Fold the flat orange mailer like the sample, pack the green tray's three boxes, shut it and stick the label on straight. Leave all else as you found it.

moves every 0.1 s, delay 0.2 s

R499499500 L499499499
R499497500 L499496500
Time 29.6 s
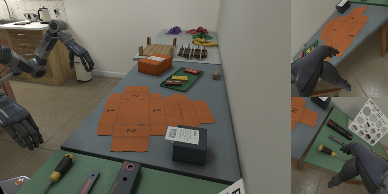C529 R405599371500600500591500458096t515488623i521606624m504606625r487607622l472604602e332606391 L409593505500600500409500542096t515512623i521394624m504394625r487393622l472396602e338601524

R498490499e501490500 L498489500e500491500
R498482499e500482500 L498482499e500483499
R498479499e499479500 L498480499e499480499
R498483500e499483500 L498483499e499483499
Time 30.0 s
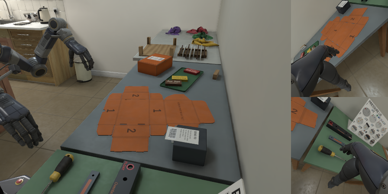C529 R405596371500600500591500458096t515488623i521606624m504606625r487607622l472604602e332604391 L409590505500600500409500542096t515512623i521394624m504394625r487393622l472396602e339599525

R499490500e499490500 L499490500e500490499
hold
hold
hold
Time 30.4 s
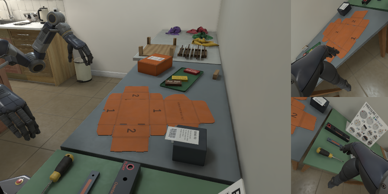C529 R405590371500600500591500458096t515488623i521606624m504606625r487607622l472604602e332597391 L409585505500600500409500542096t515512623i521394624m504394625r487393622l472396602e338592524

hold
L498498499
B502502502
B508509508
B515518516
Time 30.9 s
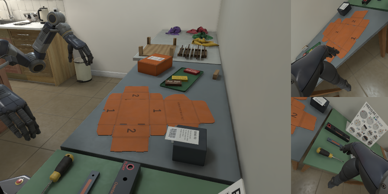C529 R405590371500600500591500458096t515488623i521606624m504606625r487607622l472604602e332597391 L409585505500600500409500542096t515512623i521394624m504394625r487393622l472396602e338592524

B522527524
B528534530
B533540536
B537545540
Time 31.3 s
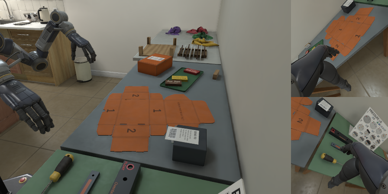C529 R415589380500600500593500462096t515488623i521606624m504606625r487607622l472604602e342597397 L413584514500600500407500538096t515512623i521394624m504394625r487393622l472396602e342592531

B539548543
B540549544
B540549544
B539548542
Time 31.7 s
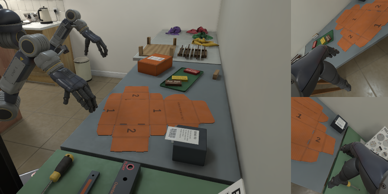C529 R443590409500600500597500474096t515488623i521606624m504606625r487607622l472604602e367597416 L425584541500600500403500526096t515512623i521394624m504394625r487393622l472396602e352592549

B536544539
B532539535
B526532529
B520525522
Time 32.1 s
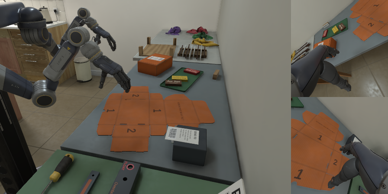C529 R468590443500600500599500487096t515488623i521606624m504606625r487607622l472604602e392597440 L433585572500600500401500513096t515512623i521394624m504394625r487393622l472396602e359592569

B514516515
B507508507
hold
hold
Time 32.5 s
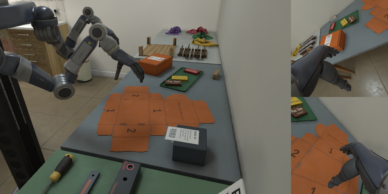C529 R479590463500600499600500494096t515488623i521606624m504606625r487607622l472604602e404597454 L435585589500600499400500506096t515512623i521394624m504394625r487393622l472396602e362592581

hold
hold
hold
hold
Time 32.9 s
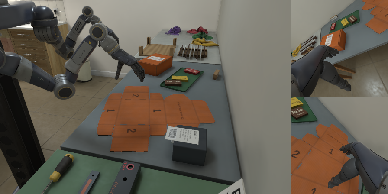C529 R479590462500600500600500494096t515488623i521606624m504606625r487607622l472604602e404597455 L435584589500600500400500506096t515512623i521394624m504394625r487393622l472396602e362592582

hold
hold
R487500475502504494500t500505501i500495501m500494500r500494500l500496502 L501502487499494502500t500495501i500505501m500506500r500506500l500504502
R476502452503507488500t500512501i500488501m500488500r500488500l500491505 L505506477497489504500t500489501i500512501m500512500r500512500l500509505
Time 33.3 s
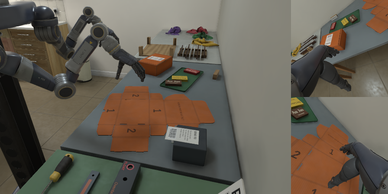C529 R480590463500600500600500494096t515488623i521606624m504606625r487607622l472604602e404597455 L435585589500600500400500506096t515512623i521394624m504394625r487393622l472396602e362592582

R472502443503508485500i500487501m500488500r500488500l500492504 L506506471496487504500t500489501i500513501m500512500r500512500
R472502443503508485500t500513500i500488500m500488500r500488500l500494503 L505505471496487504500t500487500i500512500m500512500r500512500
R472503445503508486500t500512500i500489500m500488500r500488500l501492503 L506506473496487504500t500488500i500511500m500512500r500512500l501508503
R473503446503509486500t500513500i500489500m500488500r500488500l501492503 L506507475496487504500t500488500i500511500m500512500r500512500l501509502e511500500
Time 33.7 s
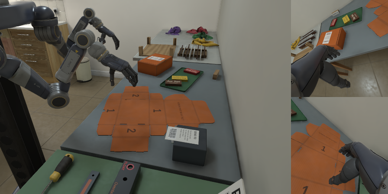C529 R473590447515599503598486485082t515498624i521595626m504596625r488596622l472597606e396607447 L437587581496600496400495493083t515503624i521405626m504404625r488404622l472403606e365593581

R473502446503509486500t500514500i500489500m500488500r500488500l501490502 L506507474496487505500t500487500i500511500m500512500r500512500l501509502e506493505
R473503446503508486500t500512500i500489500m500488500r500488500l500487501 L506506473497486505500t500488500i500512500m500512500r500512500l500513501e504486510
R473503445503508486500t500505500i500494500m500493500r500493500l500490500 L506506473497486504500t500490500i500507500m500510500r500510500l500512500e506485511
R473503445503509486500t501508499i500494499m500497499r500494500l499492499 L506506474496487504500t500498500i500505500m500505500r500505500l500510500e509486510
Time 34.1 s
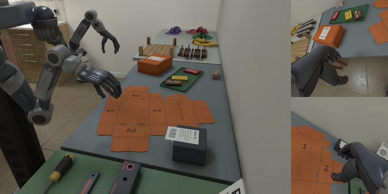C529 R462591423537593505590466472054t515512624i521581626m504582625r488582622l473588610e380619433 L440590570490599488404487473056t515489624i521419626m504418625r488418622l473413609e369593581

R473503446503509486500t500499500i500496500m500497500l500501499 L507507474496487504500t500498500i500503500m500503500r500503500l500503500e513485508
R475504449505508487500t500502500m500497500l500497500 L507507474496487504500t500501500i500502500m500501500l500502500e516485507
R483506464511504496500t500509498i500494499 L507506475496487504500t500492499i500505499m500503499e518485507
R493507480517500505500t502527493i500486497m500493498 L507506476496487504500t500497500i500501500m500501500e520484506
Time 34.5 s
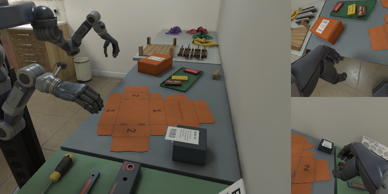C529 R452592399556583503576449459038t516521624i521573625m504575625r488573622l472577609e352622414 L443593558487597481413479455039t515481624i521427626m504427625r488427622l473425609e373586586

R500506492519497509500t500503500i500498500m500499500 L507507478496488504500t500492499i500504500m500502500e518486504
R502505498519496511500t499492502i500505501 L506506481497490503500t500501500i500498500m500499500e517488502
R502504500520495512500e581492515 L505505482497490503500m500499500e517489501
R501505499523494513500e572486498 L504506479496488504500e520487500
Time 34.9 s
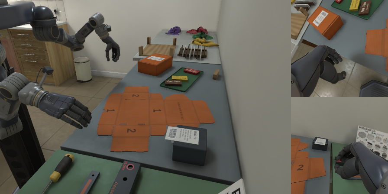C529 R447595389553582523577466446018t516534622i521564624m504569624r488572622l473575609e368623423 L447597546485595471426470440030t515475624i521430625m504429625r488428622l473426609e383578588

R501506497523494514500e560482490 L504506477496488504500e522487499
R501505499519495512500e542485489 L504504481498490503500e519489498
R501503500515496510500e517493482 L504503485498492502500e515492498
R501503500513496508500e494503469 L503503488498493502500e513493498
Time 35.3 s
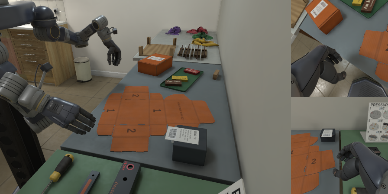C529 R448597389536578551584496447034t515522624i521571625m504571625r488572622l473575609e389618422 L449599538485592465437464431034t515477624i521428625m504428625r488428622l473426609e390574588

R501504502513498509500e481506463 L502504486498493502500e514492497
R502507505513503514500e479505465 L504505481497491503500e518490495
R504509509510507516500e483502470 L506506479496489504500e520489494
R506508513504510516500e488500476 L506506482497489504500e519490494
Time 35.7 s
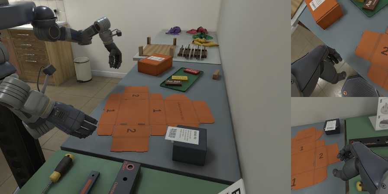C529 R449598391522570568586519453034t515522624i521572625m504571625r488572622l473575609e390617410 L451601532487591461447460425034t515477624i521428625m504428625r488428622l473426609e396570587

R507505516499512516500e492496475 L504506484497490503500e516491494
R507504516497512516500e494492468 L504505485497491502500e514492494
R506504516497512515500e496487460 L503504485498492503500e514492493
R506505515497513515500e500480454 L503504484498492503500e514493493
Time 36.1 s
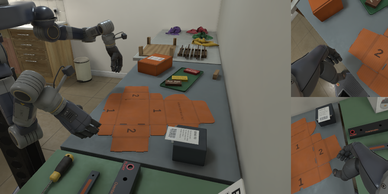C529 R451602396515569571570543443034t515522624i521572625m504571625r488572622l473575609e384617397 L454604523489588454462453420034t515477624i521428625m504428625r488428622l473426609e404566585

R508507516497514517500e507470450 L504505483497491503500e514492492
R509509519497516520500e519456447 L505507481497489503500e516491491
R509510520496517522500e529448453 L506508479496487504500e517490489
R508510518496516521500e534450469 L506508478496487504500e517492488
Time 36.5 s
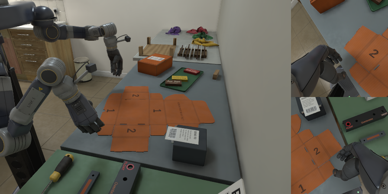C529 R454604402510576564546554429034t515522624i521572625m504571625r488572622l473575609e385608378 L457606516491586449476449418034t515477624i521428625m504428625r488428622l473426609e410562582

R507508515497514517500e531460485 L505506481497489504500e515498488
R505505511498510511500e522473494 L502503490498494502500
R502502507499506507500e514484498 L499500498499498500500
R500500503e507493500
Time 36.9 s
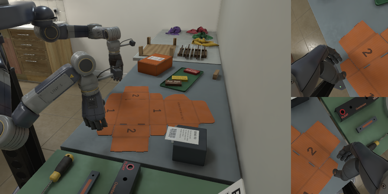C529 R458609410501582558510558419034t515522624i521572625m504571625r488572622l473575609e398588364 L460610506496583444494444418034t515477624i521428625m504428625r488428622l473426609e418559577

hold
hold
hold
R500513502e497497496 L500513500
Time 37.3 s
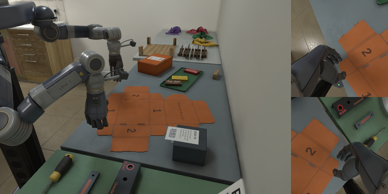C529 R459610411499582557502557418034t515522624i521572625m504571625r488572622l473575609e401584363 L460610506497582443496443418034t515477624i521428625m504428625r488428622l473426609e418560576

R500525504e495493492 L500526500
R500529504e495491491 L501530500
R500528504e497491493 L501528500
R500521503e498497497 L499521500
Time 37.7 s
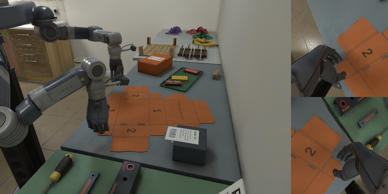C529 R459617413499582557502557418034t515522624i521572625m504571625r488572622l473575609e400582361 L460617506497582443496443418034t515477624i521428625m504428625r488428622l473426609e417563576

R499514501e499502500 L499513500
R499510500 L499510500
R499508501 L499509500
R499505501 L499505500
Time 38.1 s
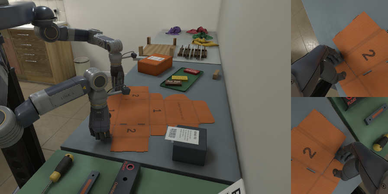C529 R459626414499582557502557418034t515522624i521572625m504571625r488572622l473575609e399581359 L461626506497582443496443418034t515477624i521428625m504428625r488428622l473426609e416567576

hold
Li500499501
Rm500503501 Lm500498501
Ri500502501 L499501498
R499501506i500503501 L499500494m500497501
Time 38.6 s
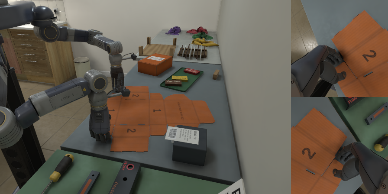C529 R459627413499582557502557418033t515522624i521570625m504570625r488572622l473575609e399582360 L461627506497582443496443418032t515477624i521430625m504430625r488428622l473426609e416568575

R499500510m500504501 L498500491i500497500m500497501
R496500512 L497500494
R493500513501501500500i500503500 L495500499
R489501514 L492500504499501500500
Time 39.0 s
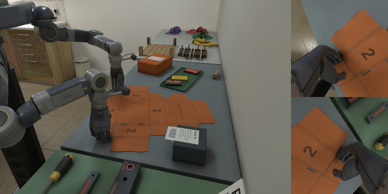C529 R459627416499583556502556418035t515522624i521571626m504572625r488572622l473575609e400582360 L461627504497582443496443418034t515477624i521429625m504429625r488428622l473426609e417568574

R486501516m499500501 L489500507499502500500
R484501517502501501500m499499501 L489500509
R485501516i500499500m499498501e498504502 L490500509498502501500
R488499512505501500500m499497500e494504500 L492498507495502501500m499502500
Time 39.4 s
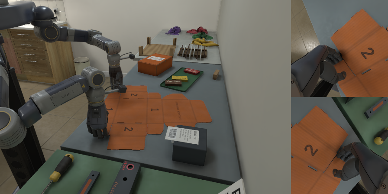C529 R455627420500583556501556417038t515522624i521574625m504575625r488572622l473575609e400583361 L458627507497583444494444418036t515477624i521427625m504426625r488428622l473426609e415569576

R491496508510501500500i500498500m500496500 L493495505491501501500i501501500
R494491505514500500500i500498500 L495491503487500501500m499504500
R498486502516500499500m501494499 L498486500485500501500i500502500m500506499e481505510
R499483504515500499500i500497500m501492499 L498483496485501501500i500503500m501508499
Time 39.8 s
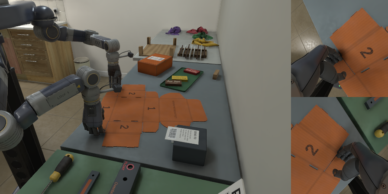C529 R451625423501577563499563423039t515522624i521574626m503577626r488572622l473575609e397585361 L455625511495577437494437423038t515477624i521426626m503423626r488428622l473426609e408569581

R499482507513499500500i500496499m501491498 L498481492486501501500i500504500m501509498
R500482513511499500500m500490498 L498481486489500501500m501510498
R500483519508499500500i500497499m500490498 L498482480492500501500m501510498
R500484525506499500500e513497504 L497484474494501501500i499502500m501505499
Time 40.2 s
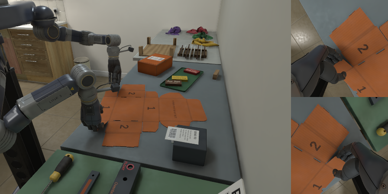C529 R451617424501564576499576436036t515522624i521571625m504574626r488572622l473575609e391588360 L455617510494564424495423436036t515478624i522428626m503425626r488428622l473426609e400571585

R501486528504500500500i500503501 L497486470m500498500
R501490530i500506502m500501501 L496491468i499496501m500496501
R500495532i500507502m500503501 L496495467i500494501m500495501e521498487
R500502533i500509502m500505501 L495502467i500492501m500494501e520500486
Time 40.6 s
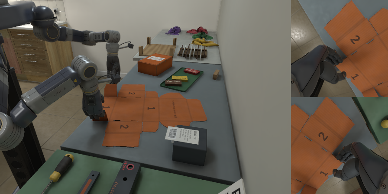C529 R452610434502559580499580441029t515521624i521566624m504565624r488572622l473575609e396587361 L455610500494560420495420440029t515478624i521435624m504433624r488428622l473426609e405571583

R500508531i500510502m501506501 L496508469i500492501m500494501e518504485
R500513527i500511502m501506501 L497513473499500500500i500491502m499495502e515507484
R500516523m500503501 L497517477i500490502m500500501e511509486
R500518517501500500500i500503501 L497518482499500500500e506510490
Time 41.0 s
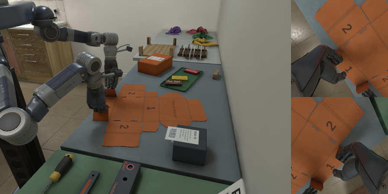C529 R452612447501559581499581441035t515522624i521573626m504570625r488572622l473575609e404587367 L454612487493560420495420441034t515478624i521430625m504427625r488428622l473426609e414571576

R499518511502500500500m499500500 L498517488498500500500i501497500
R499516507503500499500i500500501 L498516493497500501500i501499500
R499513503i500498500 L498513497i501501499
R499507501501500500500 L499507499499500500500
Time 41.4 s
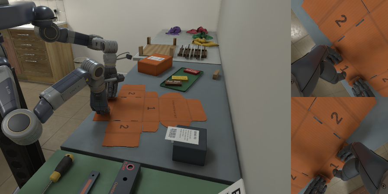C529 R452620455501557582499582443038t515522624i521576627m504572625r488572622l473575609e404592372 L454620480493557418496418443037t515478624i521424626m504428626r488428622l473426609e416577572

R499502500501500500500i500497499 Li500503499
Ri500497499 L499500500i499503500m500500499
hold
hold
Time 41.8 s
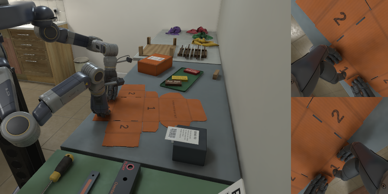C529 R452622455501556583499583444036t515522624i521573626m504571625r488572622l473575609e403593372 L454622479493556418496417444035t515478624i522426625m504428626r488428622l473426609e415578572

Rm501501500
hold
Lm499499501
hold
R500500500m500502501
hold
Lm500499500
R499491495497500500500 L499490506503500499500
R499474485491500500500e515478493 L499473515508500499500
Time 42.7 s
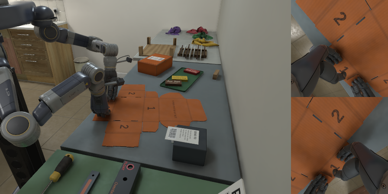C529 R452622455501556583499583444035t515522624i521572626m504571625r488572622l473575609e403593372 L453622479493556418496417444034t515478624i521428625m503429625r488428622l473426609e415578572

R500464476487500500500e521467491 L502464523513500499500
R502465472485499500500e521457488 L505466528515500499500
R506472469484499501500m500499500e519447486 L510472529516500498500
R511478468483500501500e516441487 L515478530517500498500
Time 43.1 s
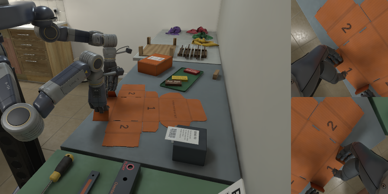C529 R453611447501568574499574432036t515522624i521572626m504573626r488572622l473575609e408585370 L454611488494568427495426433035t515478624i521428625m503428625r488428622l473426609e418569573

R519487470487500500500e511448492 L523487527514500499500m501501500
R530497475494500500500e506471498 L532498521
R538505479e505490503 L539506516
R541510481e508498508 L543510514
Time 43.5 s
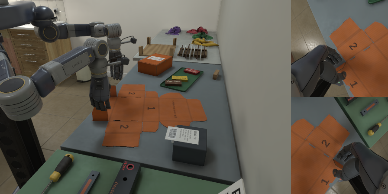C529 R460604433501582558499558418035t515522624i521572626m504572626r488572622l473575609e415561365 L463604501495582443494443418034t515478624i521428625m504428625r488428622l473426609e423556573

R542512482e511501512 L545511513
R543512483e513500515 L545511512
R542513484e516500519 L543513510
R542514486e518499523 L543515509
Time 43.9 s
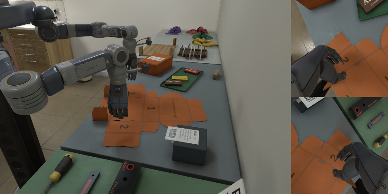C529 R479609425500582558499558418035t515522624i521572626m504572626r488572622l473575609e418559367 L483608507494582443494442418034t515478624i521428625m504429625r488428622l473426609e426555569

R540515489e518504527 L540516507
R535515492 L535515504
R525514495 L527512502
R517509497 L518508501
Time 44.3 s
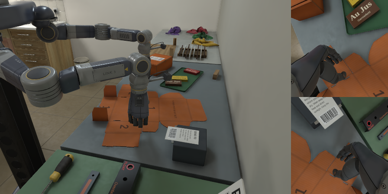C529 R498615419500581558499558419035t515522624i521572626m504572626r488572622l473575609e425559377 L501615511494582443494442418034t515478624i521428625m504429625r488428622l473426609e433556559

R509504498 L509504500
L502501500
hold
hold
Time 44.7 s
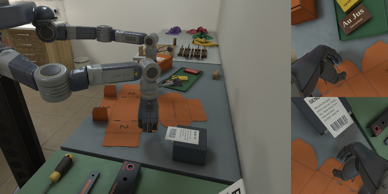C529 R505619418500582558499558418035t515522624i521572626m504572626r488572622l473575609e430560385 L509619512495582443494442418034t515478624i521428625m504429625r488428622l473426609e437557551

hold
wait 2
R497499501
hold
hold
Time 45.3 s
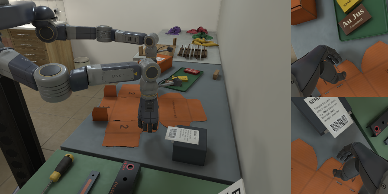C529 R505619418501582558499558418035t515522624i521572626m504572626r488572622l473575609e430560385 L509619512495582443494443418034t515478624i521428625m504429625r488428622l473426609e437558551

hold
R500511501 L500511498
R502521503 L501521497
R501520503 L501520497
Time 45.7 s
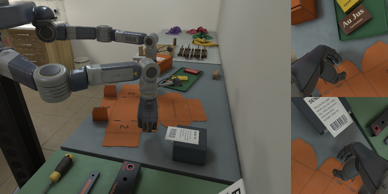C529 R505619418501582558499558418035t515522624i521572626m504572626r488572622l473575609e429560385 L509619512495582443494443418034t515478624i521428625m504429625r488428622l473426609e437558551

R500513502 L500513498
R498506501 L498506499e502499496
Le501497498
Lm499499500
